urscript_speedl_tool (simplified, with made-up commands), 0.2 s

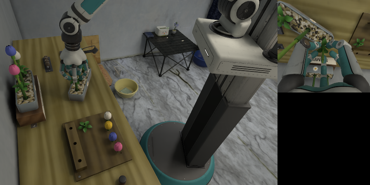R -224 581 682, -4 100 -1, -37 -3 -93, 36, tips 0 -26 146, 24 -8 146, 15 21 146, -15 21 147, -25 -8 147. Camera 718, 9 69 72, 99 -12 0

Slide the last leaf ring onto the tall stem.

speedl(in_tool([0.001, 0.006, -0.133, -0.02, -0.03, -0.04]), a=5)
rq_move(197)
set_thumb([0.000, 0.000, 0.000])
set_index([0.000, 0.000, 0.000])
set_middle([0.000, 0.000, 0.000])
set_ring([0.000, 0.000, 0.000])
set_little([0.000, 0.000, 0.000])
